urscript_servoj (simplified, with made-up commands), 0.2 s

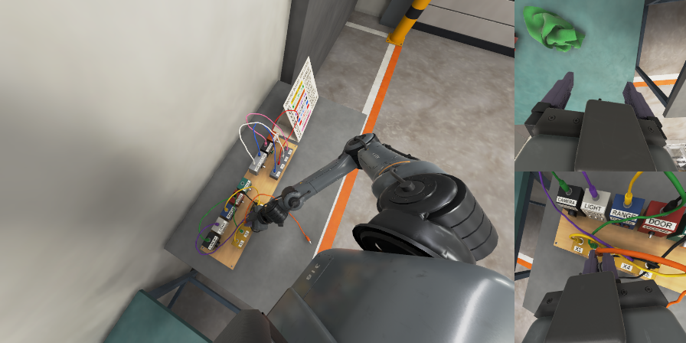R joints 23 48 -87 113 -6 -37 57, 281 -61 149, 31 48 -82, 69 -70 -14, 13. L joints -2 3 67 102 13 -104 -79, 166 627 222, 0 0 -100, 0 -100 0, 94. Torso joints 728. Base. Head -45 68. Camera 200 -40 976, 26 -26 -93, -71 -71 0
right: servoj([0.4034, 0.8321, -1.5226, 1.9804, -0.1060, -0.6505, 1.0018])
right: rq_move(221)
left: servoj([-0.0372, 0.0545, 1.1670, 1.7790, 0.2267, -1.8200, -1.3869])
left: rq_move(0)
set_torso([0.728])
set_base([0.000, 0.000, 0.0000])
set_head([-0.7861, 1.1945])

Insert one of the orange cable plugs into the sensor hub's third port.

right: servoj([0.3885, 0.7714, -1.5943, 1.8765, 0.0804, -0.6627, 0.8152])
right: rq_move(254)
set_base([0.000, 0.000, -0.0001])
